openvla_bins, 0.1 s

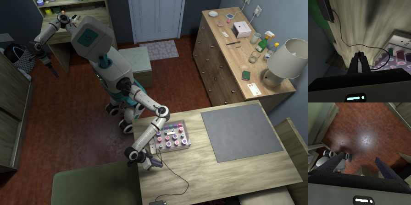R -808 -255 1458, 1 50 86, -64 -66 39, 128. L 40 401 1175, 65 44 61, -36 -53 77, 11. Base. Camera 1375, -1 -50 -86

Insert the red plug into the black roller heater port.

128 128 128 128 128 128 255 126 122 129 138 133 137 0 128 128 128
